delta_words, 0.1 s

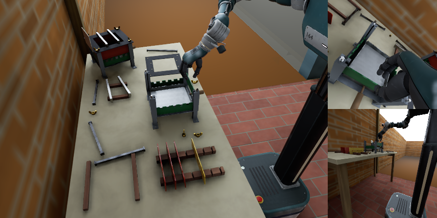R 95 614 874, -4 100 -1, -98 -4 -18, 22, tips 14 29 124, 24 65 125, 6 66 125, -10 40 66, -22 39 60. Base. Camera 1594, -3 68 73, 100 4 0

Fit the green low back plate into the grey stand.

R down 4 tipaway 0 close 3t501503500i500498500m500498500r500500500l500500500 B500500500
